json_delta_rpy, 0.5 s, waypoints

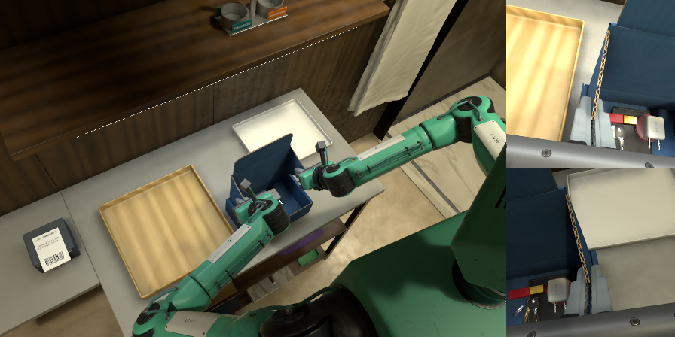R 567 -99 168, 66 9 -74, 13 -99 0, 4. L 538 118 169, 67 9 -74, 14 -99 1, 2. Base. Camera 54 399 1286, 44 -28 -85, -41 -91 9

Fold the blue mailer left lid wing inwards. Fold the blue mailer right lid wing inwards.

{"right": {"position": {"x": -14.5, "y": 6.9, "z": -15.0}, "rotation": {"roll": 2.2, "pitch": -11.2, "yaw": -5.9}, "grip": 0.05}, "left": {"position": {"x": -12.6, "y": -10.6, "z": -15.9}, "rotation": {"roll": 0.6, "pitch": -11.0, "yaw": 5.6}, "grip": 0.00}, "base": {"forward": -0.1, "left": 0.1, "turn_left": 0.0}}
